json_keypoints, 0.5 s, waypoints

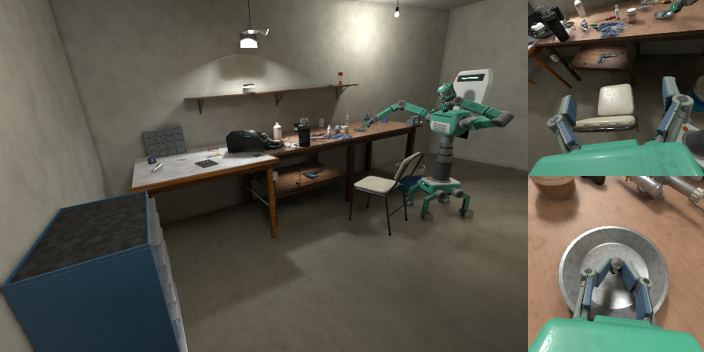R 691 -691 27, 83 -12 -55, -18 -98 -7, 17. L 389 251 302, 65 -62 -43, -70 -71 -2, 116. Base. Camera 1927 2605 621, 3 -94 -33, -100 0 -8
{"right": {"points": [591.0, -676.7, 92.5, 693.9, -672.2, 28.2, 687.1, -708.8, 25.5]}, "left": {"points": [310.8, 325.9, 354.1, 341.2, 202.5, 300.6, 436.4, 299.5, 303.5]}, "base": [0.0, 0.0, 0.000]}

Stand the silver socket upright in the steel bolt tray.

{"right": {"points": [591.8, -675.8, 91.7, 695.6, -662.2, 26.8, 685.3, -716.7, 22.8]}, "left": {"points": [311.5, 325.4, 354.1, 341.8, 202.0, 300.6, 437.0, 299.0, 303.5]}, "base": [0.0, -0.3, 0.000]}
